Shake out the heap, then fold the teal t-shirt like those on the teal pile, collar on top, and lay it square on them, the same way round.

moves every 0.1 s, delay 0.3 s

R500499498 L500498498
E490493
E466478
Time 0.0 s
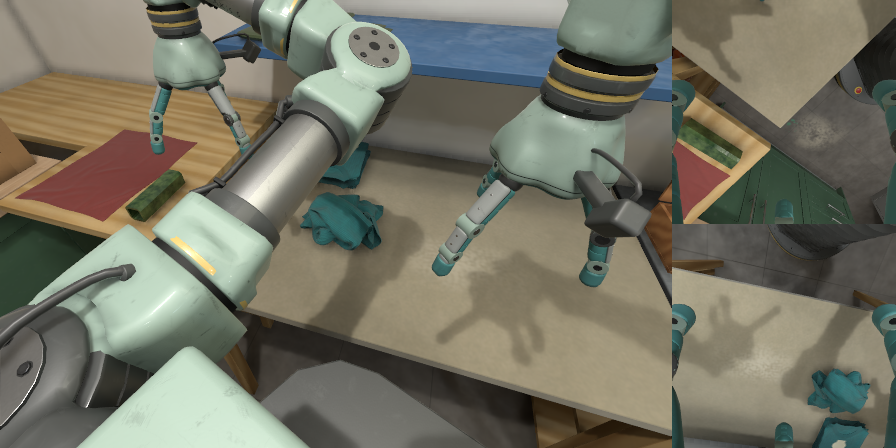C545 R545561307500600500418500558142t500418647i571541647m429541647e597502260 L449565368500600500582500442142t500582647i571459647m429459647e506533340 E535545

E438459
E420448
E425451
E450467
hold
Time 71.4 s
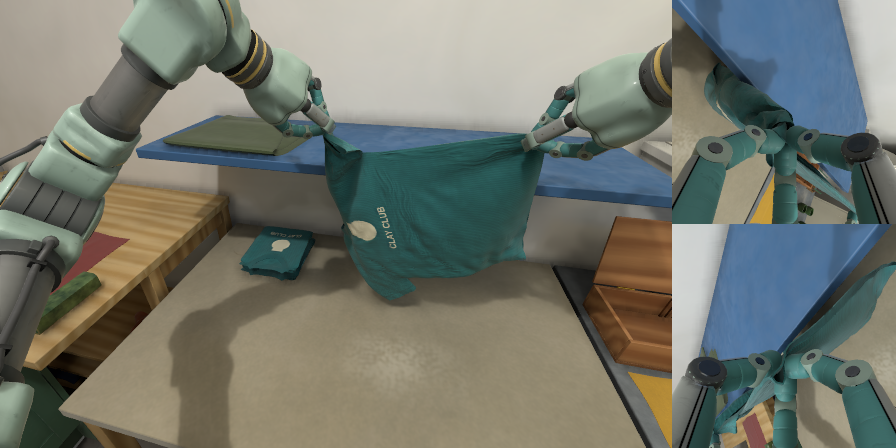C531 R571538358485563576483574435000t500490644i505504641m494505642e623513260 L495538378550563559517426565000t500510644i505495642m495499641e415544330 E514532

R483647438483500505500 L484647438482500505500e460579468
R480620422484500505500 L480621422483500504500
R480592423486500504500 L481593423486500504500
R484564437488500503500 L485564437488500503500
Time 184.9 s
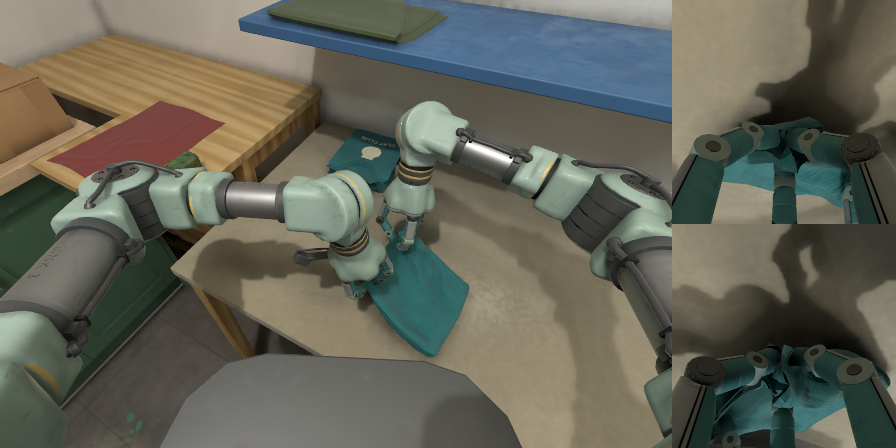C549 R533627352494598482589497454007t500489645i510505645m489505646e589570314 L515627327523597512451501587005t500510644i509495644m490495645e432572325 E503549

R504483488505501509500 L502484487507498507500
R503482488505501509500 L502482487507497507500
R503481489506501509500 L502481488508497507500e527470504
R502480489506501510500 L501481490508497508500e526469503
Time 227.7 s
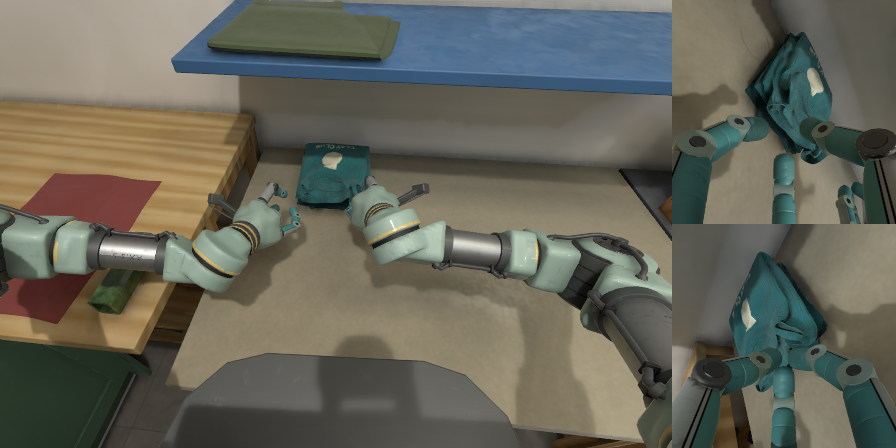C549 R515616373490552585496585447004t500490647i510505646m492505647e589589307 L472619369528540587503409541029t500523647i520489647m481489647e390573306 E503549

R497498515494501499500i501501502
R498499516494501499500
R498499515494502499500
R499500515494502500500
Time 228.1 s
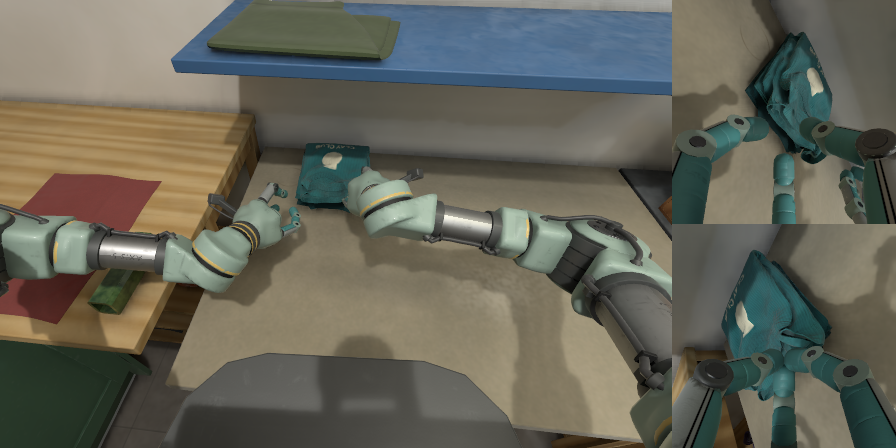C549 R514615380492560580496580439003t500491647i509505647m492505646e586585311 L472619368528540587503409541029t500523647i520489647m481489647e390573306 E503549

R499501515494502500500
R499502515494501499500
R499503514494501499500
R500502512495501499500
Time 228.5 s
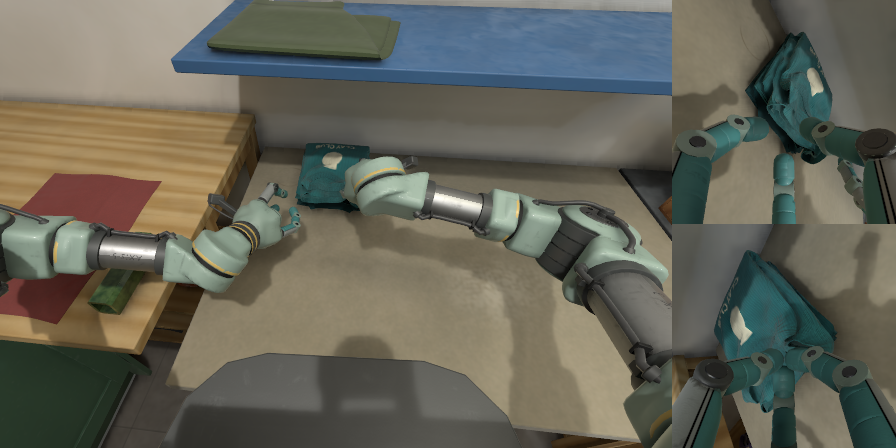C549 R513616385494565575495575434003t500491647i509505647m492505646e582581314 L472619368528540587503409541029t500523647i520489647m481489647e390573306 E503549

R500501508497501500500
R500501504
R500501501
R500501500500500500500
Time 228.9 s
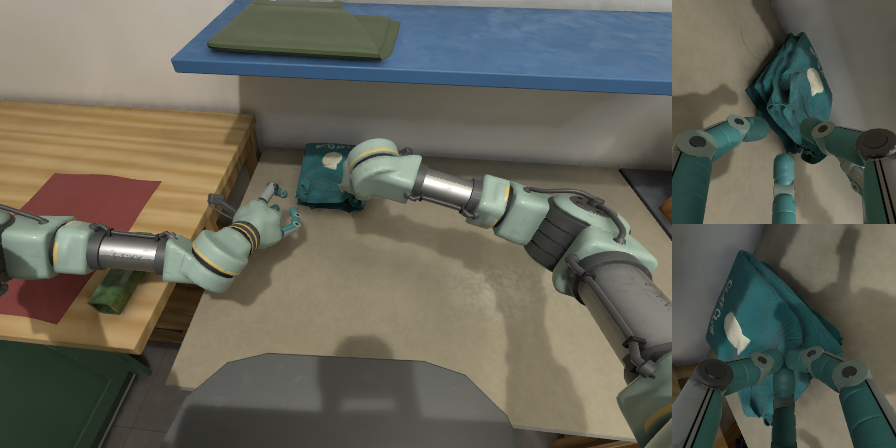C549 R513618390496570571495571429003t500491647i509505647m492505646e578579315 L472619368528540587503409541029t500523647i520489647m481489647e390573305 E503549

R500503500
R500505500
R499507499
R499507499
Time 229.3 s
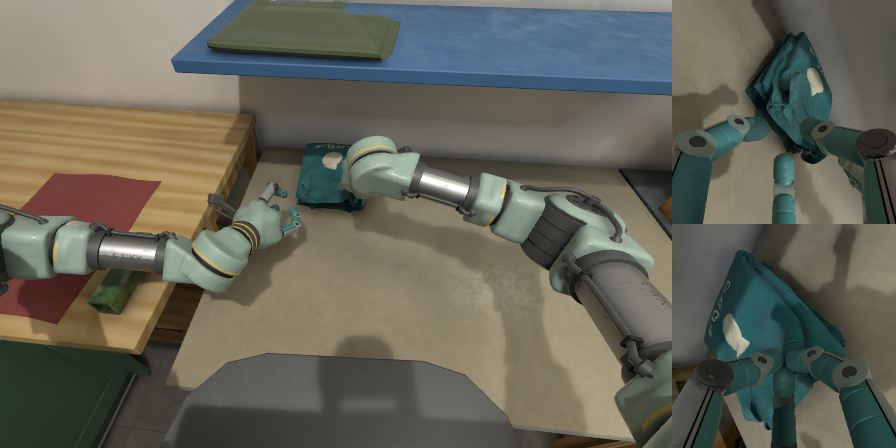C549 R513619390496571571495571429003t500491647i509505647m492505646e577579316 L472619368528540587503409541029t500523647i520489647m481489647e390573306 E503549

R498507500
R499507500
R499507500
R499507500
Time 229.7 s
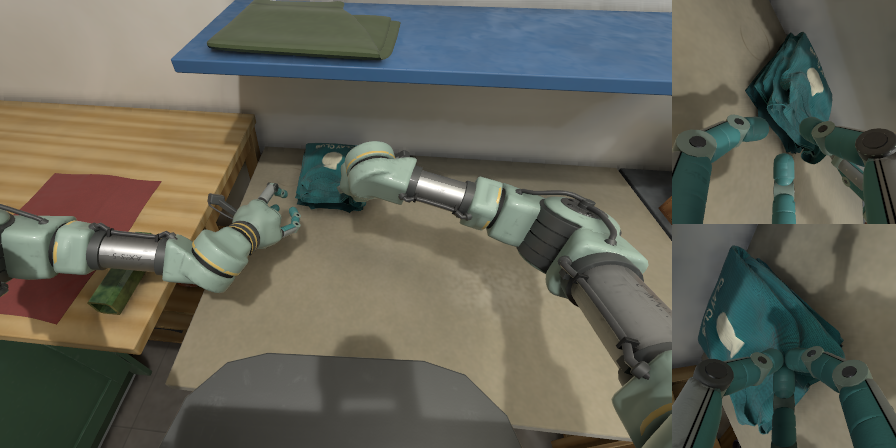C549 R512622390496571571495571429003t500491647i509505647m492505646e577581315 L472619368528540587503409541029t500523647i520489647m481489647e390573305 E503549

R498507500
R498507500
R498507500
R498507500
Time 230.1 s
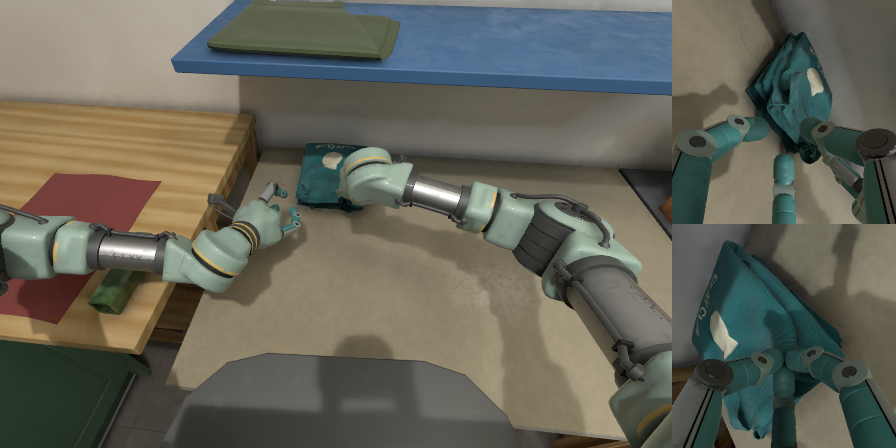C549 R511625391496571571495571429003t500491647i509505647m492505646e575582315 L472619368528540587503409541029t500523647i520489647m481489647e390573305 E503549

R498506500
R498506500
R499504500
hold
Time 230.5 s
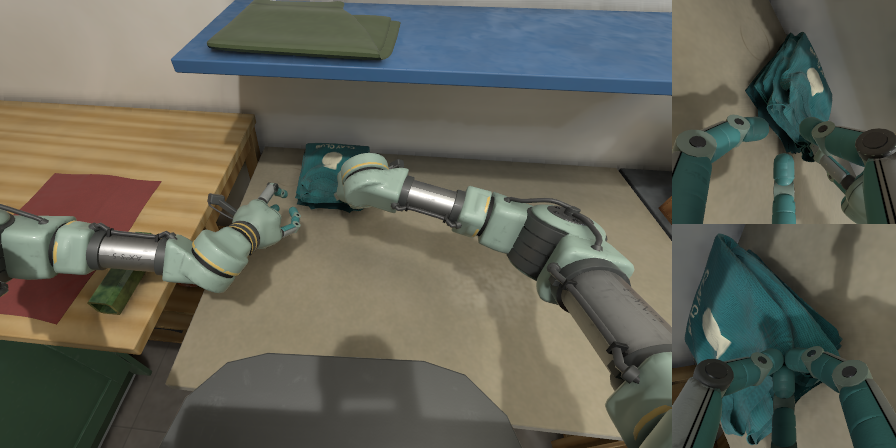C549 R510628391496571571495571429003t500491647i509505647m492505646e574584315 L472619368528540587503409541029t500523647i520489647m481489647e390573305 E503549

R500500499
hold
hold
R501499499
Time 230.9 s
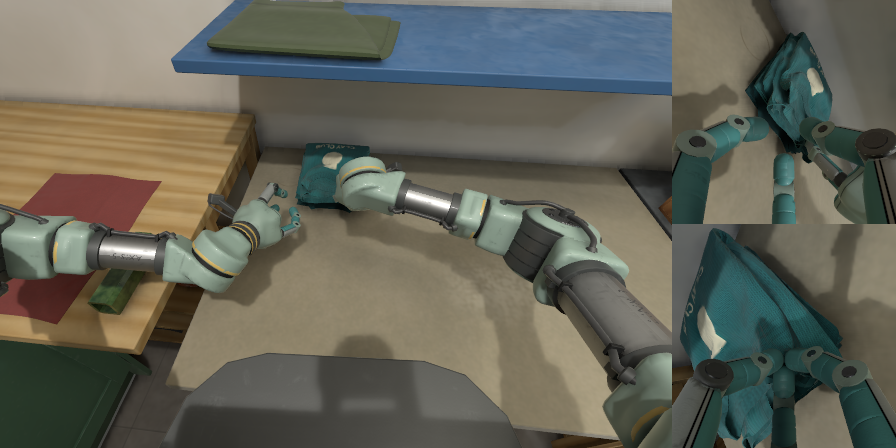C549 R510629392496571571495571429003t500491647i509505647m492505646e573585315 L472619368528540587503409541029t500523647i520489647m481489647e390573306 E503549

hold
hold
Ri499500500
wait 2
R501497499 L500498498
R501495499 Lt500501500i501499500m499499500
R501491499i500501500 L498497497
R501488498 L497496497t500502500i502499500m498499500
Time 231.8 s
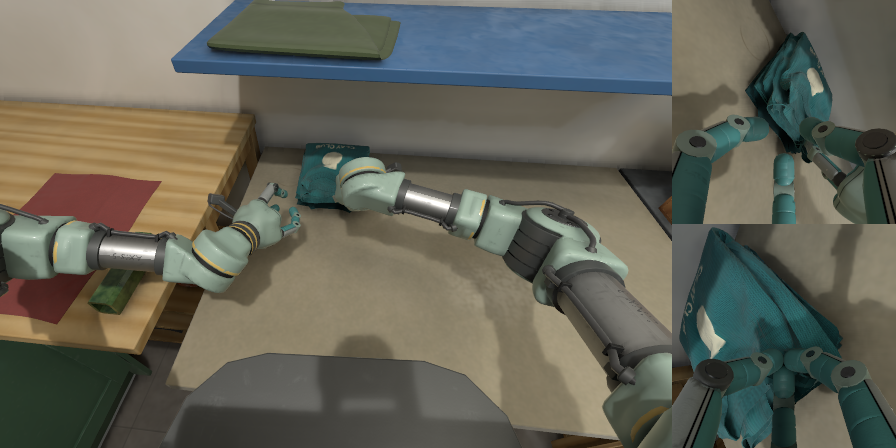C549 R510629392496571571495571429003t500491647i508504647m492505646e573585315 L472619368528540587503409541029t500523647i520489647m481489647e390573305 E503549

R501484498 L496494496
R501481498 L495493495t500502500i502499500m498499500
R502480498 L494493494m498499500
R503480496 L493493494t500502500i502499500m498499500
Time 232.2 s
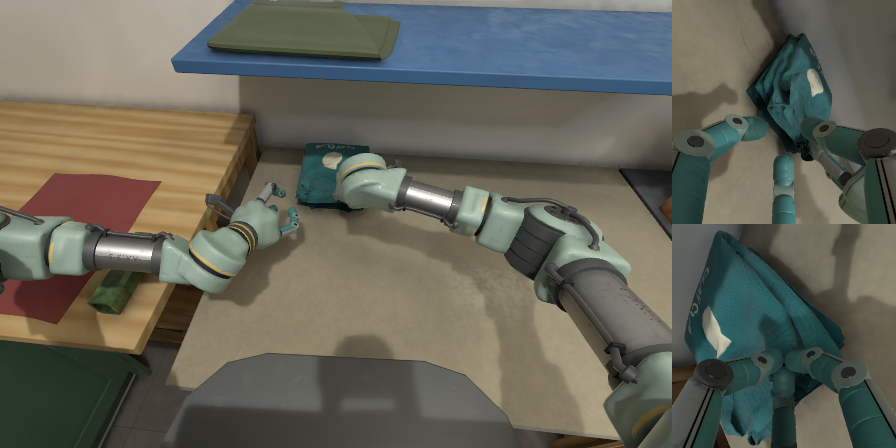C549 R510625392496570571495571429003t500491647i508505647m492505646e574583315 L471618367528540587503409541033t500525647i521488647m479488647e389573305 E503549

R504480493 L493492494t500502500m498499500
R505480490t500497500i503501500m498502500 L493492494t500503500i502499500m498499500
R509481483 L493492494t500502500
R512482477t500496500i504502500m497502500 L493492493t500502500i502499500m498499500
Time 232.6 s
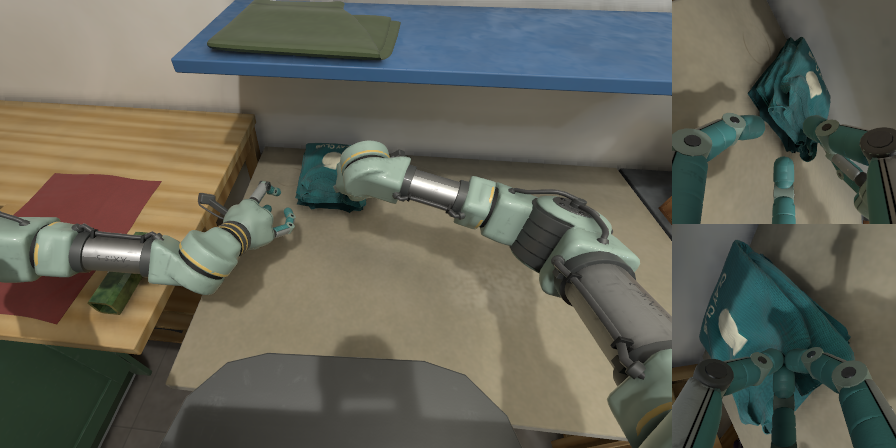C549 R511619391496570571495571429003t500491647i508505647m492505646e575580316 L468616366528540587503409541037t500527647i523487647m477487647e386571303 E503549

R516483471t500496500i504502500m496502500 L493492494
R517484469t500496500i504502500m496502500 L493492494t500502500i502499500m498499500
R518487469t500495500i505503500m495503500 L493493494
R517489471 L493493494t500502500i502499500m498499500
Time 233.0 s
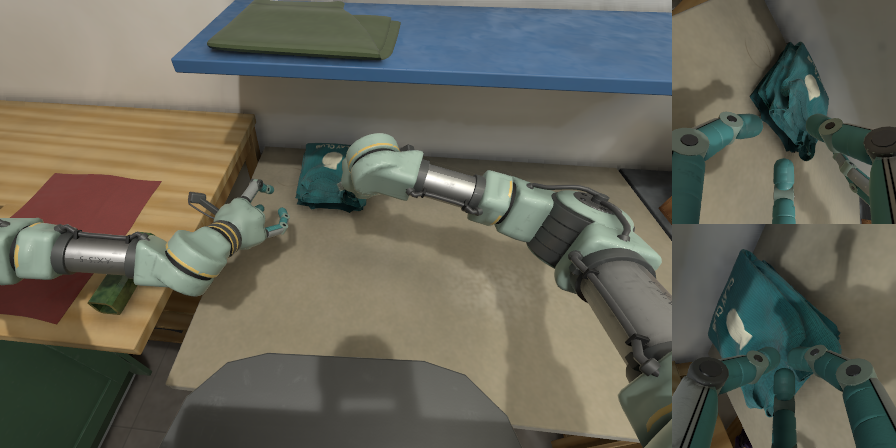C549 R514613384496570571495571430011t500486647i511507647m489507646e581578315 L465613364528540587503409541042t500529647i525486647m475485647e383569300 E503549

R518491473t500494500i505503500m495503500 L493493494t500502500
R518492474t500496500 L493492494t500502500i503499500m498499500
R518493474t500494500i505503500m494503500 L493492494t500502500
R518493475m496502500 L493492494t500502500i502499500m497499500
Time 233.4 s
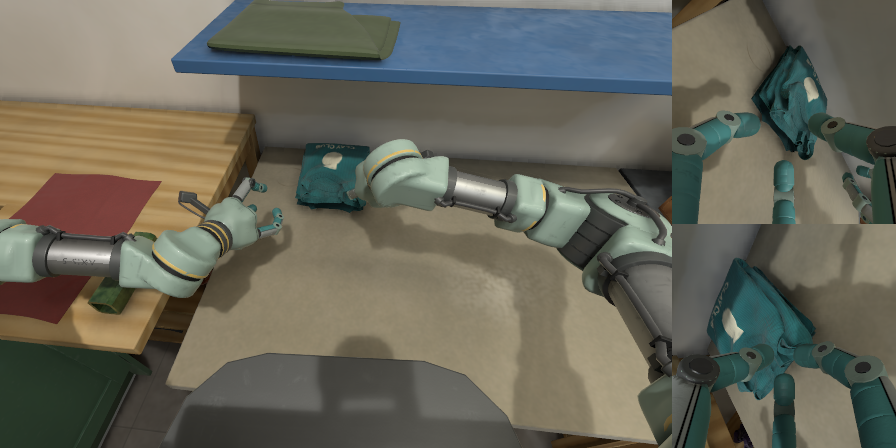C549 R520609374496570571495571430022t500481647i516509647m484510646e590576313 L463611362528540587503409541046t500531647i527485647m473484647e380568298 E503549

R519494475t500494500i506503500m494503500 L493492494
R520495475t500496500i504502500m496502500 L493492493t500502500i502499500m498499500
R520496475t500494500i506503500m494503500 L494493494
R519497476t500496500i504502500m496502500 L493493494t500503500i502498500m498499500
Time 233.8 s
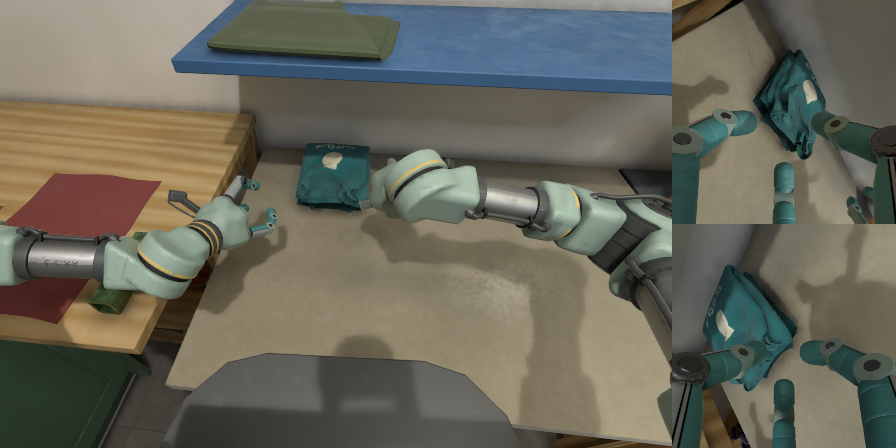C549 R526607365496570571495571430034t500475647i521512646m479512646e597575309 L460609361528540587503409541051t500534647i529484647m471483647e377566295 E503549

R517497480t500494500i506503500m494503500 L495494495t500502500
R514498484t500496500i504502500m497502500 L495495496t500502500i502499500m498498500
R510498489t500494500i506504500m495503500 L497496497
R507499492 Lt500501500
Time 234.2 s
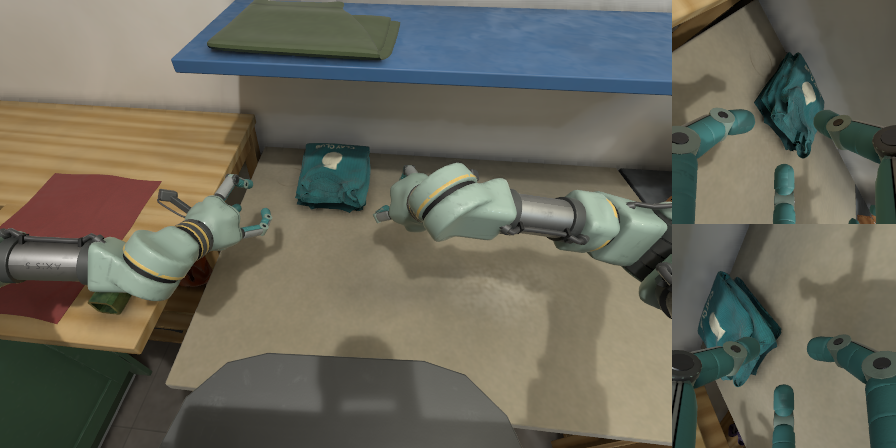C549 R533606357496570571495571430046t500468647i527515647m473515646e604574305 L457607359528540587503409541056t500536647i531482647m469482647e375564293 E503549

Rm497502500
L500498499
hold
hold
